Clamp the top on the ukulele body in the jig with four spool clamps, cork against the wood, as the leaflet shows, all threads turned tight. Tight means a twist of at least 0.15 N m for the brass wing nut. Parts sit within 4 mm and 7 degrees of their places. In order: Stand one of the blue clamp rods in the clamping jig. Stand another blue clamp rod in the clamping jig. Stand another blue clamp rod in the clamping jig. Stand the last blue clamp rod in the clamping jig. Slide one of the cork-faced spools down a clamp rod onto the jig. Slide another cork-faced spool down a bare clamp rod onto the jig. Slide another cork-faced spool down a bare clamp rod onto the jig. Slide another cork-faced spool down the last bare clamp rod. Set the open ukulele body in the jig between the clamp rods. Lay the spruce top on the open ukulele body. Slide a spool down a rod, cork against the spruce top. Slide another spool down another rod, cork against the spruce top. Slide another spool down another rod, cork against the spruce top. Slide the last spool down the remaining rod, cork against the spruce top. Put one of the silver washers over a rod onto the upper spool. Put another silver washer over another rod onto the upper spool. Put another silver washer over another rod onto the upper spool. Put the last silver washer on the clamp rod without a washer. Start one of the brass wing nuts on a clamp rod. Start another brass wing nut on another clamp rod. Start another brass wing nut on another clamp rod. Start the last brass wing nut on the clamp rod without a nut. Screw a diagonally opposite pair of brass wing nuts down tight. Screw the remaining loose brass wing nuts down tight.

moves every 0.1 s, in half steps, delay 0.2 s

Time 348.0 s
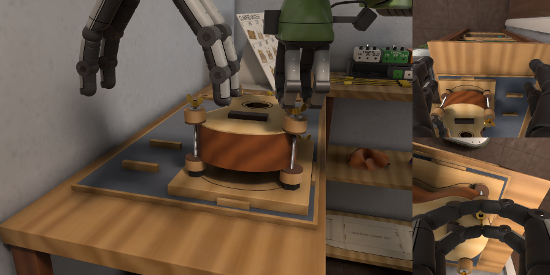C520 R533535376500600500485500401000t518492630i518506630m482508630r482493630e592493422 L489519342500600500405500531126t518571647i518429647m482429647r482571647e560483352

R502500501500524500500
hold
hold
hold
R502500501500502500500t500502499i500496498m500496498r500504498
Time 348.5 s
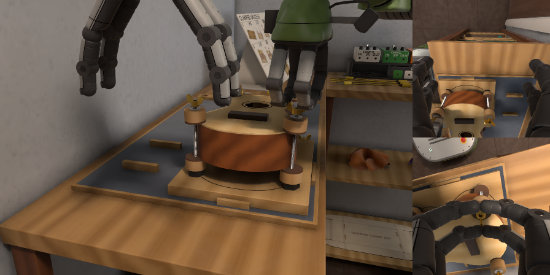C520 R533535376500600501449501414000t518492630i518506630m482508630r482493630e591494422 L489519342500600500405500531126t518571647i518429647m482429647r482571647e560483352

Rt500499500i500499500m500499500r500501500
Ri500501500m500501500r500499500
Rt500498500i500502500m500502500r500498500
R504498501500498500500t500497500i500503500m500503500r500497500
R503494503t500497500i500504500m500504500r500496500
R504478514498502501500t500493500i500509500m500508500r500491500
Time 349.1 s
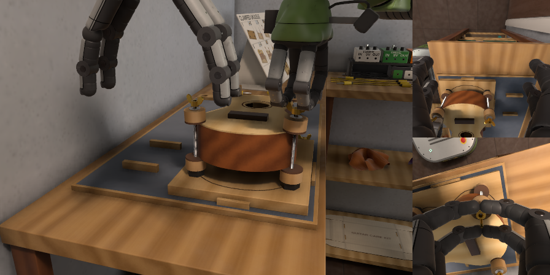C520 R533535376500600501449501414000t518491630i518506630m482508630r482493630e591494422 L489519342500600500405500531126t518571647i518429647m482429647r482571647e560483352

R501466529499506502500
R502476564501514502500i500507500
R502494595500522500500
R500504612499526498500
R500508612502528499500
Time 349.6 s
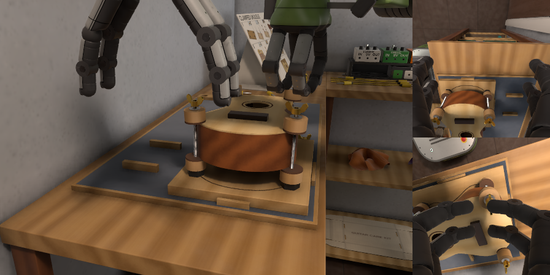C520 R533531383499600500445500416016t518484630i518515630m482516630r482484630e593494426 L489519341500600500405500531126t518571647i518429647m482429647r482571647e560483352

R500510612502528499500
R499510610502528499500
R499512610502528499500
R501516609500526500500
R501522609500526500500
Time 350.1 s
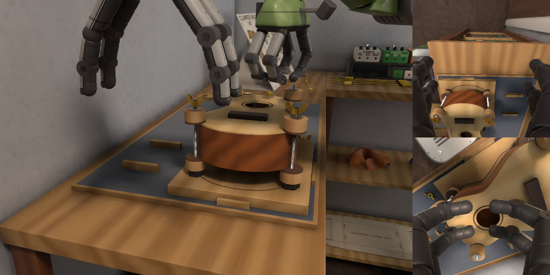C520 R533533412500600500426500433018t518483630i518517630m482517630r482483630e600498440 L489519342500600500405500531126t518571647i518429647m482429647r482571647e560483352

R501530607502528499500
R500538605502528499500
R499540601502526499500
R499542601502526501500
R499544601502528501500
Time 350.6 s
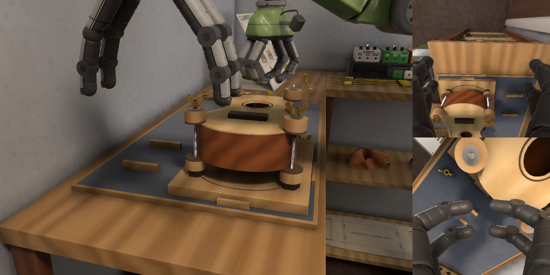C520 R533539440500600499412500453018t518483630i518517630m482517630r482483630e605503449 L489519342500600500405500531126t518571647i518429647m482429647r482571647e560483352

R501544601500528500500
R501544601500526500500
R501544601502526501500
R500544597502526501500
R500544579502522501500
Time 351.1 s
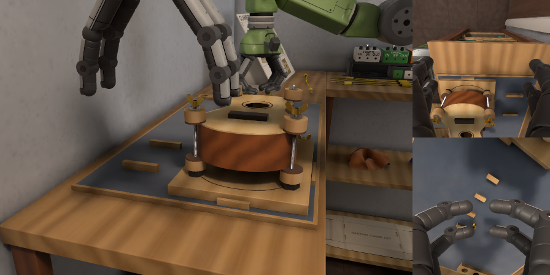C520 R533551466500600499403500476018t518483630i518517630m482517630r482483630e606509456 L489519342500600500405500531126t518571647i518429647m482429647r482571647e560483352

R500544556502514501500
R501528529
R503508510500502500500
hold
hold
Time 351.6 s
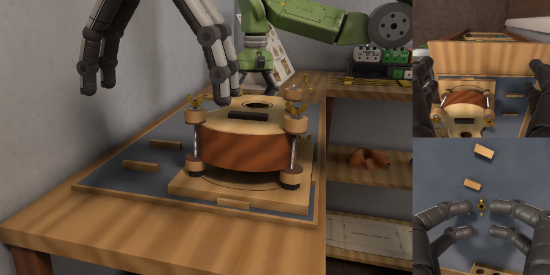C520 R533562484500600500400500492018t518483630i518517630m482517630r482483630e605511460 L489519342500600500405500531126t518571647i518429647m482429647r482571647e560483352

R502500499
hold
R502508499
R502520499501500502500
R502528499
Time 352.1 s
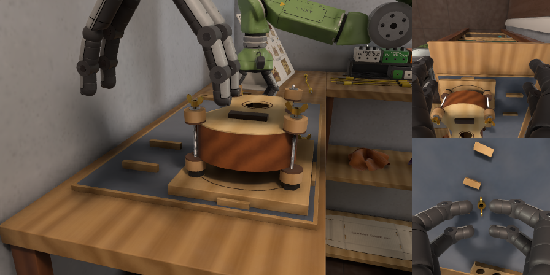C520 R533562484500600500400500492018t518483630i518517630m482517630r482483630e605510460 L489519342500600500405500531126t518571647i518429647m482429647r482571647e560483352

R502530499
R502524499
hold
hold
hold
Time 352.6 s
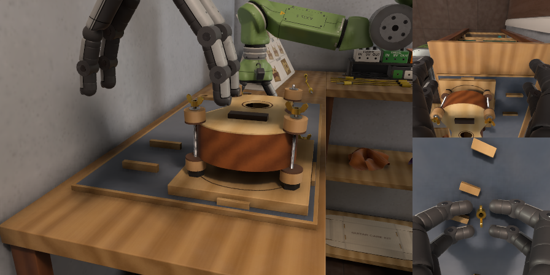C520 R533569484500600500400500492018t518483630i518517630m482517630r482483630e606511460 L489519342500600500405500531126t518571647i518429647m482429647r482571647e560483352

Rt500506500i500495500m500495500r500505500
hold
Ri500495500
Rt500503500i500495500m500495500r500505500
Rt500503500i500495500m500495500r500505500
Rt500503500i500495500r500505500
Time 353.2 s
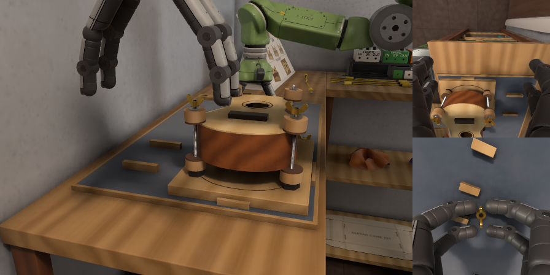C520 R533569484499600500400499492008t518489630i518513630m482513630r482487630e606512460 L489519342500600500405500531126t518571647i518429647m482429647r482571647e560483352

Rt500504500i500495500m500495500r500505500
Rt500504500i500495500m500495500r500505500
R502488499t500504500
R501470498t500500499i500497498m500498498r500503498
R498458486502478499500t500502497i500494495m500495495r500506495
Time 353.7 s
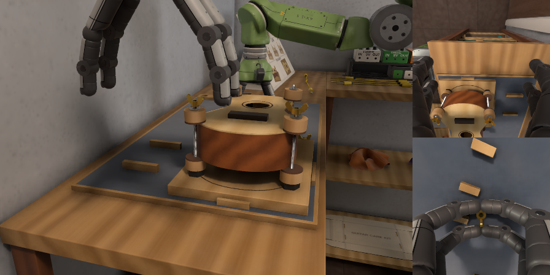C520 R533569484499600500400499492000t518493631i518507631m482507631r482493631e606512460 L489519342500600500405500531126t518571647i518429647m482429647r482571647e560483352

R493458467502440499500t500504496i500491494m500492494r500508494
R489462451499410498500i500493495
R488462447499398498500
R488464447500396500500t500504497
R488464447500394500500
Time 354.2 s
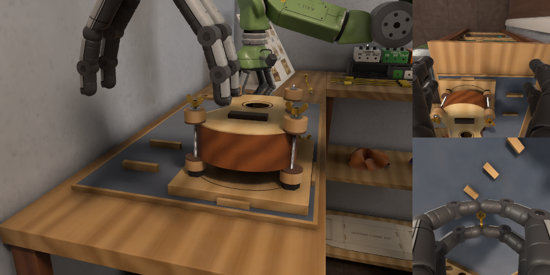C520 R531559477500600500414500448000t518493630i518506631m482507630r482493631e605510458 L489519342500600500405500531126t518571647i518429647m482429647r482571647e560483352

R488464447499394498500
R488462447499394498500
R489462449500394500500
R489464449500394500500
R488464447499396498500
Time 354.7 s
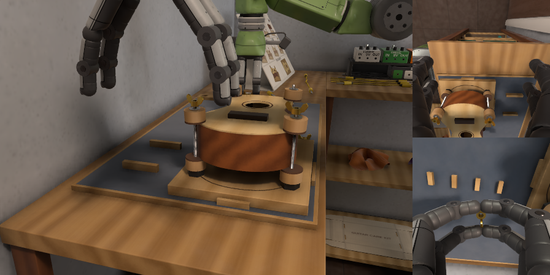C520 R527550463500600501494501400000t518493630i518506630m482507630r482493631e602506455 L489519342500600500405500531126t518571647i518429647m482429647r482571647e560483352

R488464447499396498500
R488464447498394501500
R489462449498394501500
R491462449500394500500
R490464447500394500500
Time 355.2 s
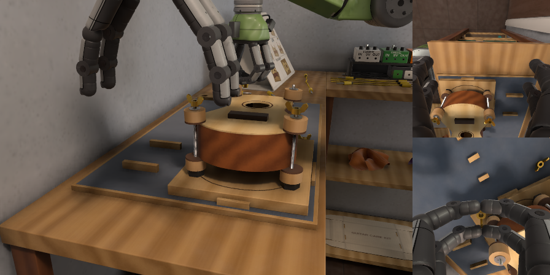C520 R523540449500600500578500438000t518493630i518506630m482507630r482493631e598499451 L489519342500600500405500531126t518571647i518429647m482429647r482571647e560483352

R488466447498396501500
R488466447498394501500
R489470449500404500500
R489476451500420500500
R492484463498446501500
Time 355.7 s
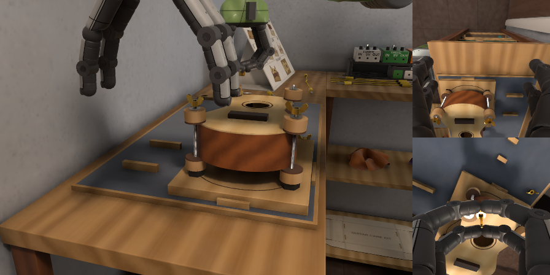C520 R520531434500600500596500528000t518493630i518506630m482507630r482493631e594490447 L489519342500600500405500531126t518571647i518429647m482429647r482571647e560483352

R497492482498476501500
hold
hold
hold
hold
